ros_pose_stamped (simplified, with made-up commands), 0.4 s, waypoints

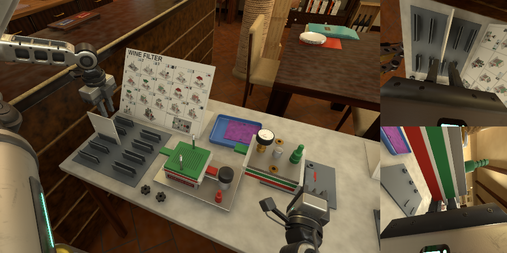R 602 -98 195, 86 51 0, 2 -2 100, 11. L 280 473 176, 2 0 -100, 87 50 2, 24. Base. Camera 192 -179 662, 40 59 -70, 82 -57 -1
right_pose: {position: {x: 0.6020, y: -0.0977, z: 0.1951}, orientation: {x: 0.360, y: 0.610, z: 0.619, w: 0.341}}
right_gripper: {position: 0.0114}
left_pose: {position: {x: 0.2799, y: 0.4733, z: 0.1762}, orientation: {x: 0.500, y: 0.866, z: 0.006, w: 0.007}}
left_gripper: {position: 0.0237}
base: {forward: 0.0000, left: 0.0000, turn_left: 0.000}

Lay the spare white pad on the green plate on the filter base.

right_pose: {position: {x: 0.6019, y: -0.0975, z: 0.1968}, orientation: {x: 0.365, y: 0.604, z: 0.624, w: 0.335}}
right_gripper: {position: 0.0000}
left_pose: {position: {x: 0.2717, y: 0.4780, z: 0.1714}, orientation: {x: 0.493, y: 0.870, z: 0.002, w: 0.002}}
base: {forward: 0.0001, left: 0.0000, turn_left: 0.000}
